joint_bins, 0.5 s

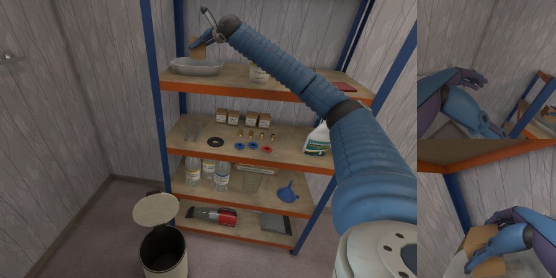R joints 79 65 -52 93 39 -58 105, 902 -565 1271, 79 35 -50, 49 -85 18, 65, tips 15 -4 143, 23 75 142, 6 76 142, -11 78 138. L joints 74 26 -25 103 60 -71 82, 773 53 1413, 15 -93 -34, -99 -12 -12, 116, tips 15 27 139, 23 -111 142, 6 -111 142, -11 -111 137. Torso joints 343. Camera 92 -55 1407, 67 -49 -56, -58 -82 3

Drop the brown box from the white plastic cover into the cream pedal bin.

130 144 127 173 151 114 136 109 128 128 128 128 128 128 128 128 128 128 128 128 128 128 128 128 128 128 128 255 128 128 128 128 128 128 128 128 128 128 128 128 127
